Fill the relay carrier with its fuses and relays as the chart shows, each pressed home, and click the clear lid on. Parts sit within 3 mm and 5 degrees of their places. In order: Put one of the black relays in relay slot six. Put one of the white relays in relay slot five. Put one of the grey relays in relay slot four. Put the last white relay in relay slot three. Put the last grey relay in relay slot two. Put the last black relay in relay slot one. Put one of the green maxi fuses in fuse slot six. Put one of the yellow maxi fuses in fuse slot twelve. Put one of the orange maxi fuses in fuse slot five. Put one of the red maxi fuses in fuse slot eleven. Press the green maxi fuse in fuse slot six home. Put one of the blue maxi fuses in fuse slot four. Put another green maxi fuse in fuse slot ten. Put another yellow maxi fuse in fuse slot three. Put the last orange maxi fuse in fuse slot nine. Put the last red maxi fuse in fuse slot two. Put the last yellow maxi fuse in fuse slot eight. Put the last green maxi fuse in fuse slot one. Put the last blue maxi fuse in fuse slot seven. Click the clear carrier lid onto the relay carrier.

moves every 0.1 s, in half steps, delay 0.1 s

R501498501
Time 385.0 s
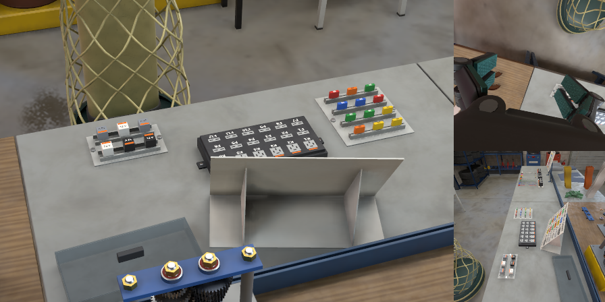C541 R341751667501600500595499530112e252702748

B500500504
B500500514
B500500527
R506500497 B500500540
B500500551
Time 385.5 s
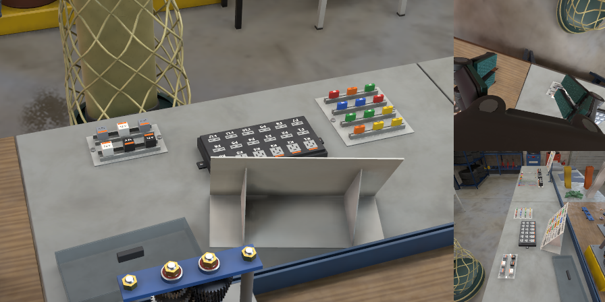C541 R353750661501600500593499537112e259702735

R507500499 B500500561
R507498502 B500500569
R507498502 B500500573
B500500575
B500500574
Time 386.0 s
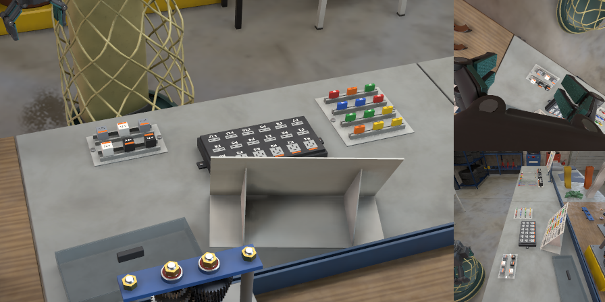C541 R394751651501600500582499557112e282701705

B500500571
B500500565
B500500556
B500500546
B500500534
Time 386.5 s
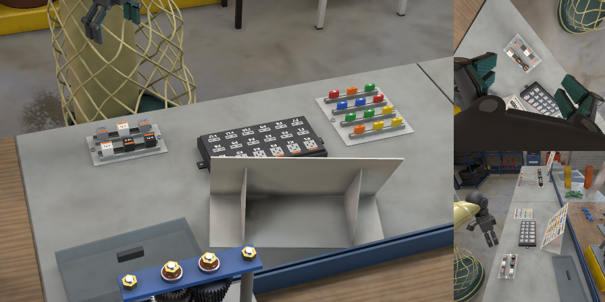C541 R442751651500600500565500576112e323701672

R496498501 B500500520
B502500506
R497498503 B510500491
B523500476
R502502496 B537499462
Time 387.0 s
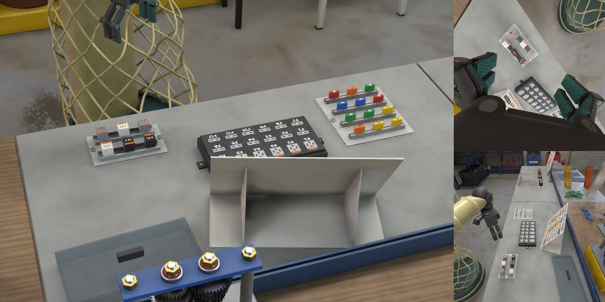C541 R446750650501600500564500577112e328701668

R503504494 B548498452
R499502499 B555497445
B558497443
B558497445
B552497450
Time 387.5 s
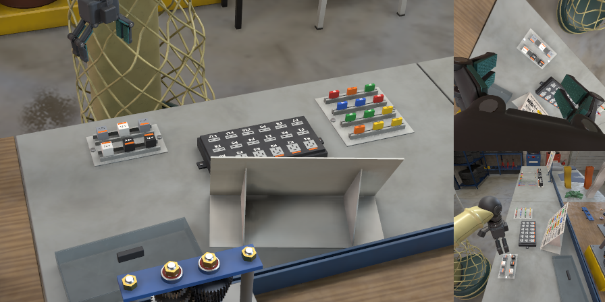C541 R430750628501600500577499563112e318702670

B542498459
B531499472
R501494507 B516500486
R507496504
R505496506
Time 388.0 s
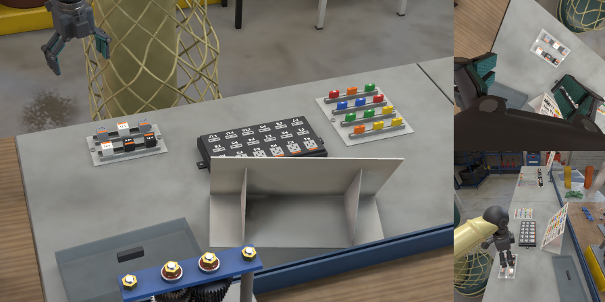C541 R420751617501600500584499554112e313702671

hold
hold
hold
hold
hold
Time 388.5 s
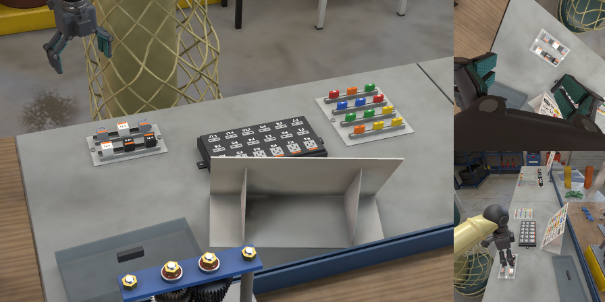C541 R420750617501600500584499554112e313702671

hold
hold
hold
R503502503
R501514501e500514500
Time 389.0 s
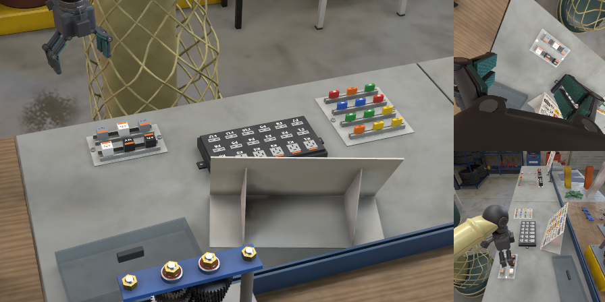C541 R420751617501600500584499554112e312702671

R500528500e500530500
R500538500e500542500
R500546500e500544500
R501552501e500544500
R501546501e500542500
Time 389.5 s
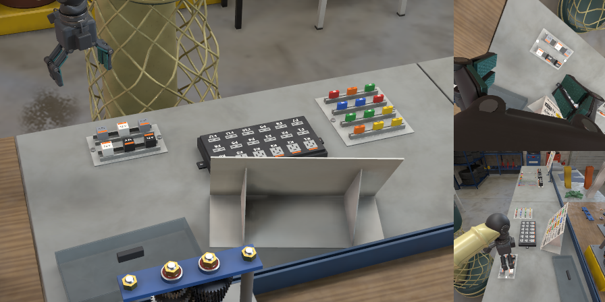C541 R420761617501600500584499554112e312710671

R501540501e500540500
R501536501e500538500
R501534501e500538500
R501536501e500538500
R501536501e500538500
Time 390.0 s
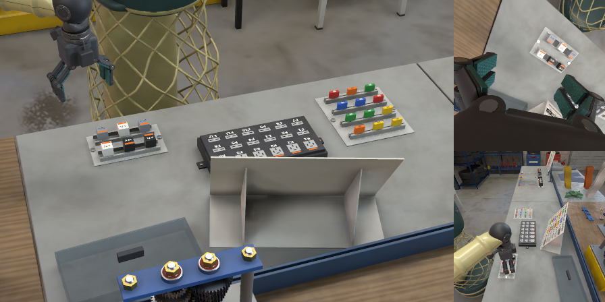C541 R420772617501600500584499554112e312720671

R501538501e500538500
R500538500e500538500
R500536500e500536500
R501532501e500534500
R501532501e500534500
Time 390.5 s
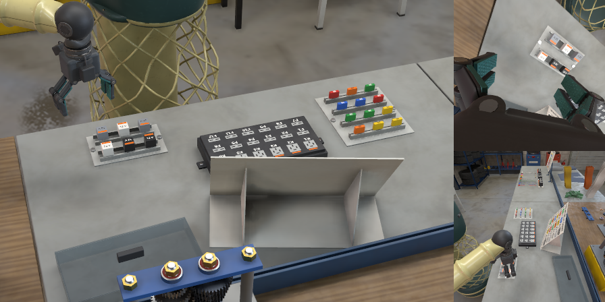C541 R420782617501600500584499554112e312731671

R501532501e500534500
R501532501e500534500
R501526501e500532500
R501516501e500528500
hold
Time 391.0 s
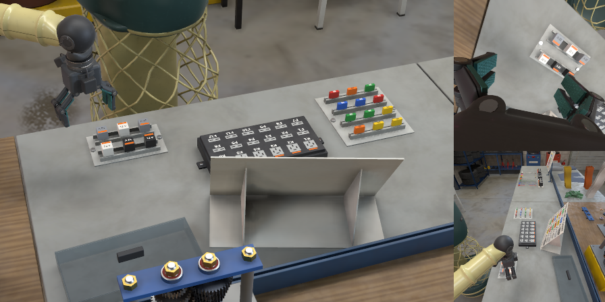C541 R420791617501600500584499554112e312741671

hold
hold
hold
hold
R513504505500516500460
R528510512500536500460
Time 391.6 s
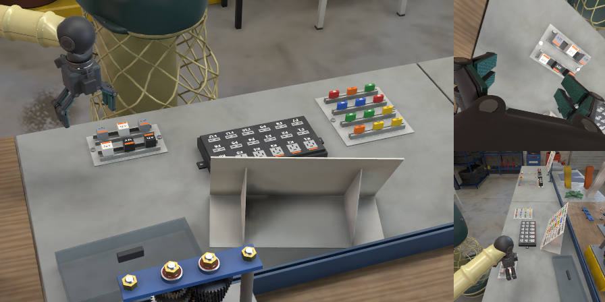C541 R420790617501600500584499554112e312742671

R546516520500558500460
R557522526500574500460
R563524529499580501470
R564526528500584500500
R564528528500586500500
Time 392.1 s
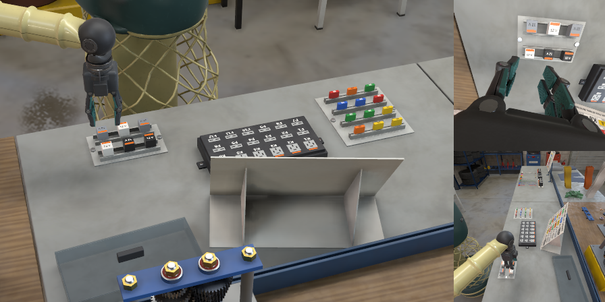C541 R432795623500600499600500501043e319736664

R563532529500586500500
R563534529499584499500
R560536526499584499500
R557540526500584497500
R552546523500576497500
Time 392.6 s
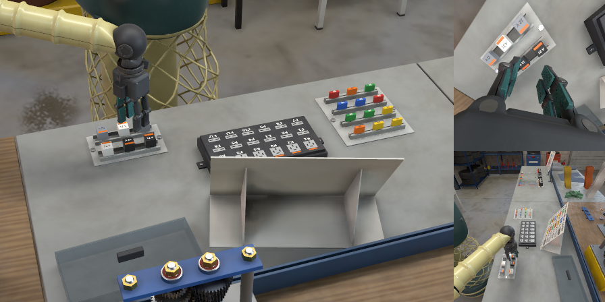C541 R448804630499600500571500429043e332728653

R540550520499562499500
R525542512499540499500
R510530505501518499500
R500514500
hold
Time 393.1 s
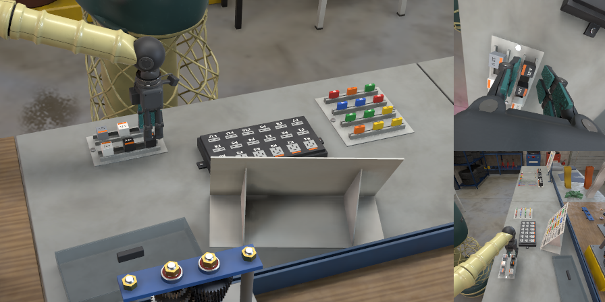C541 R457816634500600500530500404043e342727646

hold
R501500501
hold
hold
hold
R500510503
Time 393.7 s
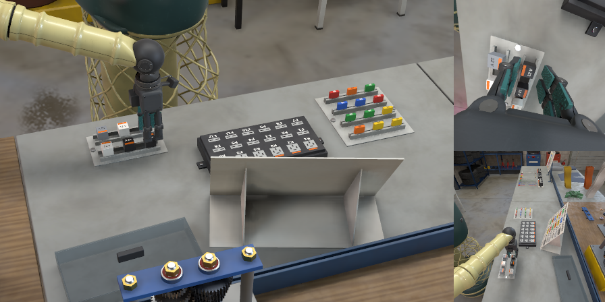C541 R457816634500600500530500405043e342727646

R497522506
R496530504
R499530501
R500520500
R501510501
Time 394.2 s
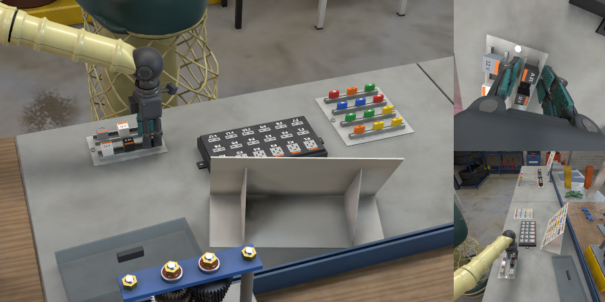C541 R456823635500600501530501405043e342728646

hold
hold
R500500500
hold
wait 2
R501498501500500500460
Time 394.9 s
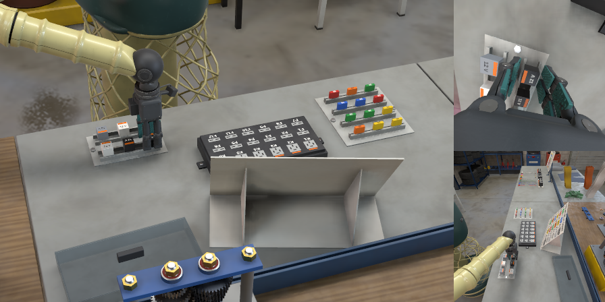C541 R456824635500600500530500405043e343729646

R501498501500500500460
R501500501500500500462
Re500508500
R500492500
R500480500
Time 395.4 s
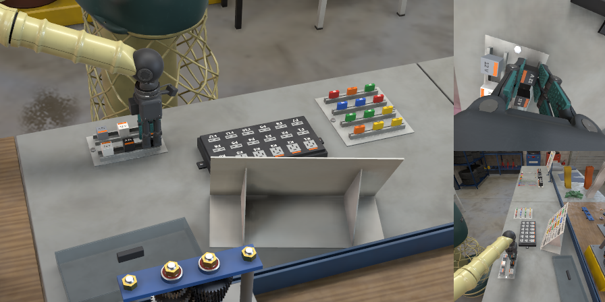C541 R456823635500600501530501405027e342729646

R501464501
R501452501
R506448497499506501500
R516450493499516501500
R527456488500534500500
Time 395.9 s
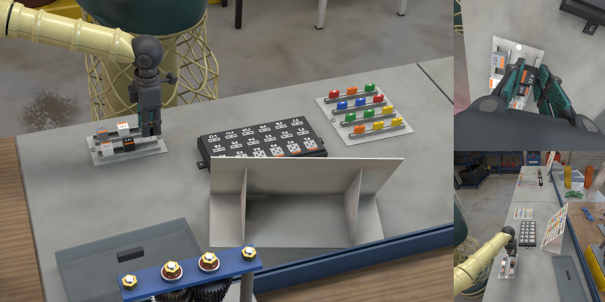C541 R457811634500600500525500403027e341725647

R536462483500556500500
R540472482500574500500
R545478477500586500500e545480477
R547482478500594500500e545482477
R549484476499598499500
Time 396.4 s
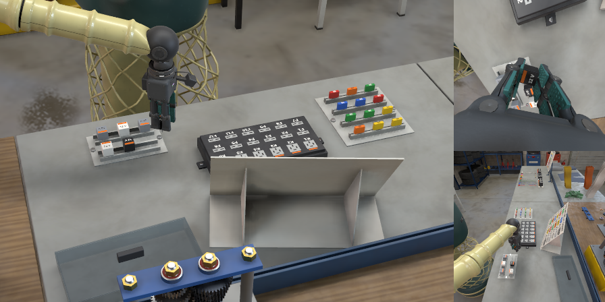C541 R468804629500600500456500410027e352719642

R547488478499598499500
R547490478499598499500
R549492476499598501500
R549494476499596501500e556480481
R552496476499598499500e553484483
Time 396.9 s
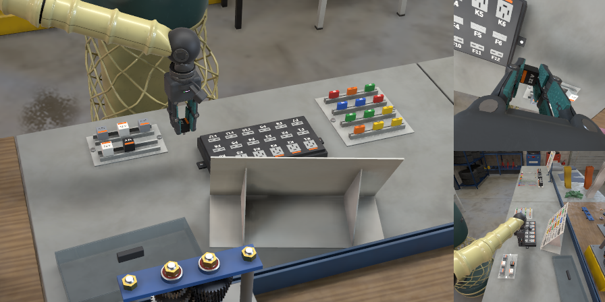C541 R480801623499600500404499472027e364713638

R550500478499596499500e551484485
R549500476500598500500
R549502476500598500500
R549506476497596500500
R547508478497592500500
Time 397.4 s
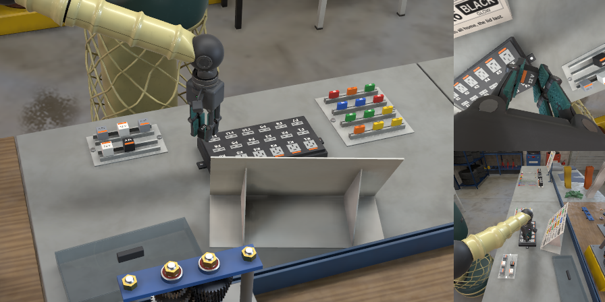C541 R495802616500600500425499566027e383707634

R547510478499582499500e553494489
R546516479500564500500
R539526483500544500500
R526536490499524499500
R511540495499510499500
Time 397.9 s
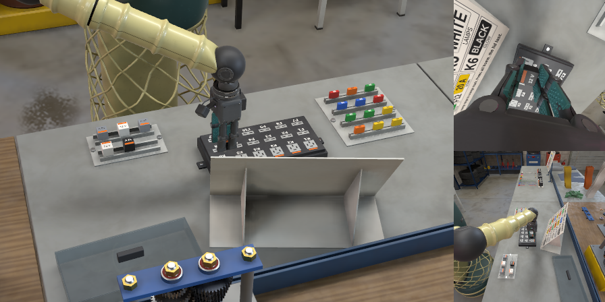C541 R505808611500600500469499595027e396707631

R504532499
R500518500
hold
hold
hold
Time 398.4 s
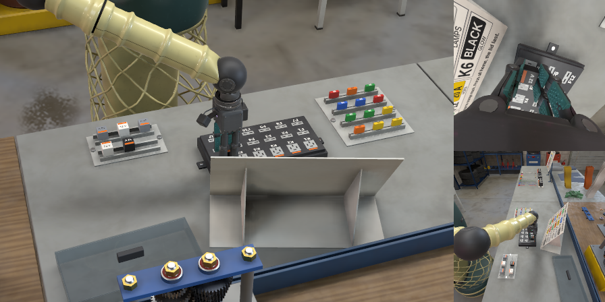C541 R506813611500600500470500595027e398709630

hold
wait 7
R500500497
R497502494
R496504496
R499506499
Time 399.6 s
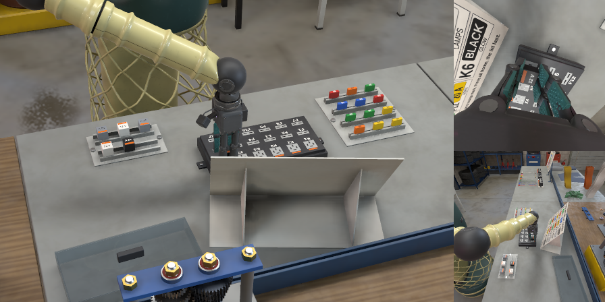C541 R505813610500600500470500595027e397709630

R501508501
R501510501
R501514501
R501518501
R501522501
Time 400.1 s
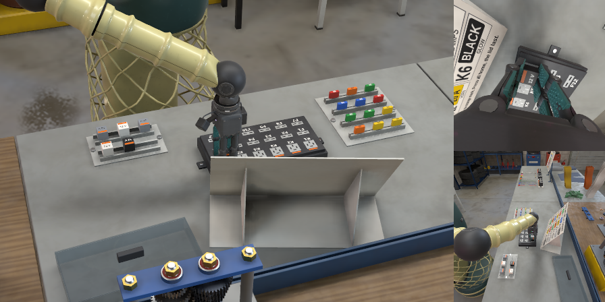C541 R505816610500600500470500595027e398710630

R501526501
R500526500
R500516500
R500508500
R501500501
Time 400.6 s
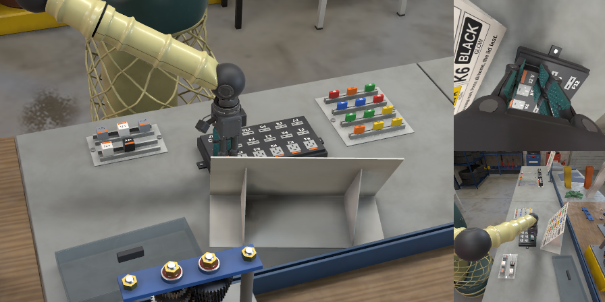C541 R505817610500600500470500595027e398710630

R501496501
hold
hold
R503496500500500500516
hold
hold
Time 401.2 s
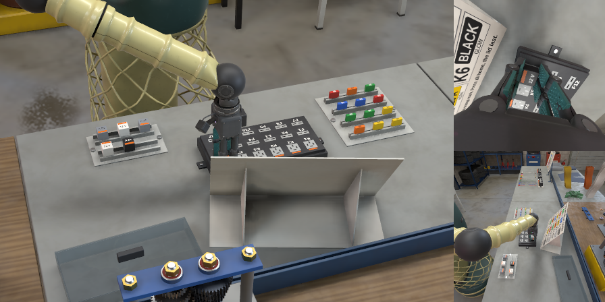C541 R505817610500600500470500595041e398710630

hold
R499494501
R499480501
R496468504
R487462509
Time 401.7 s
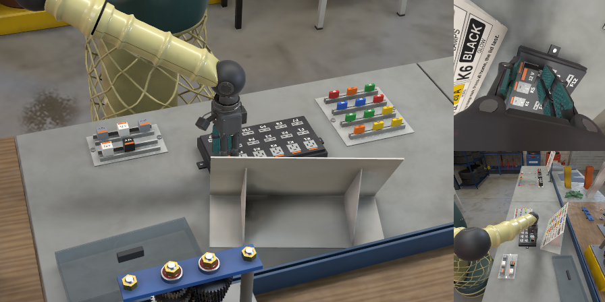C541 R505814610500600500470500595043e398709630

R465464521e454488513
R437470535e427492519
R411480548e406496525
R398486557e393500532
R393494562e387508537
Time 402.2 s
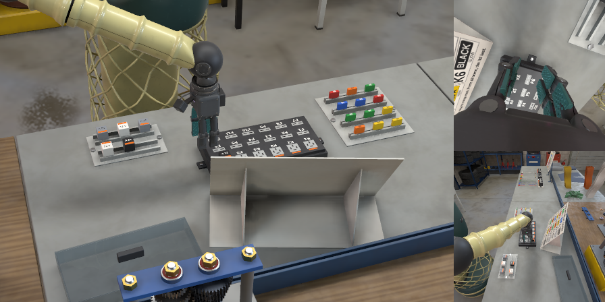C541 R489806618501600500470501595043e382706634

R392500563e384518543
R392504563e387532546
R389508563
R389512563
R392520563
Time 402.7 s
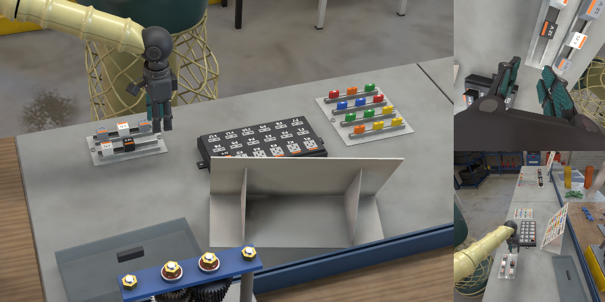C541 R457808636501600499470501595043e342715649

R402528556501502504500
R415538550
R438548536
R467554520
R488550508
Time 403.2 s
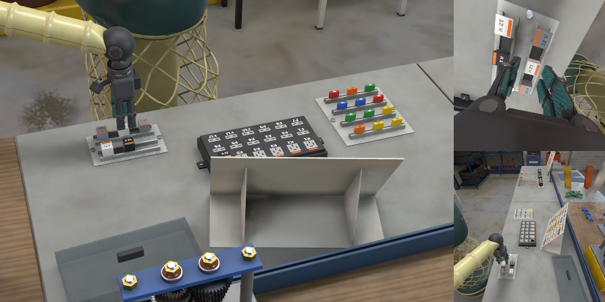C541 R437818647501600500470500595043e322732662

R500536503
R500520503
hold
hold
hold
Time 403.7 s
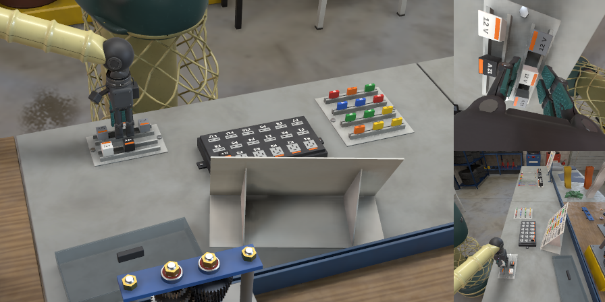C541 R437824647500600500470500596043e323732661

hold
hold
hold
R501498501
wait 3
R500500500500500500460
R501500501500500500460
R501498501500500500460
hold
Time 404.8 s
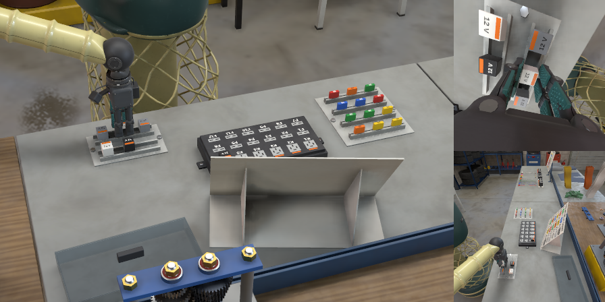C541 R437823647500600500470500596027e323732661

R500492500
R500480500
R503460500
R506442500500498500500
R519436494500490500500
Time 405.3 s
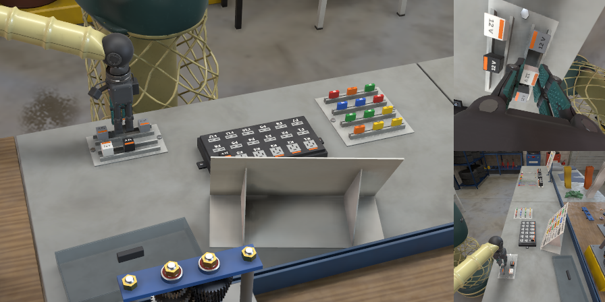C541 R437819647500600500470500595027e322732662

R542444483500476500500e535456473
R560456474501456501500e561442454
R569468471501436501500
R572476468500420500500
R572482468500410497500
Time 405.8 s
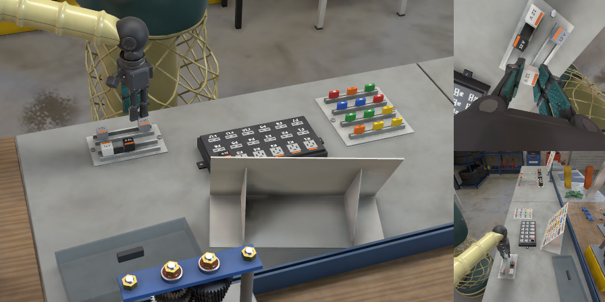C541 R450805641499600500436499576027e337717652

R573486470500406497500
R575488469500404497500e573472461
R575492469499404499500e572480463
R575494469499404499500e573486464
R572494468500406500500e570490467
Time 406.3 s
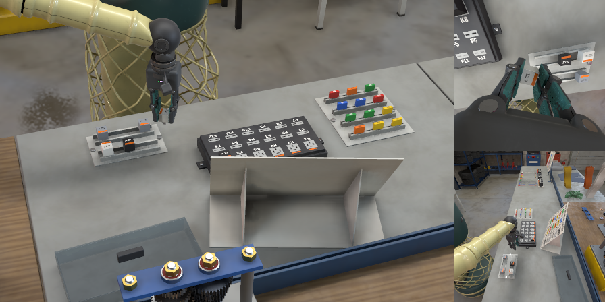C541 R468802634499600500400499507027e355709644

R573496467501404499500
R575500469500404497500
R575500469499404499500
R572502468499404499500
R572504468500404497500e564516475
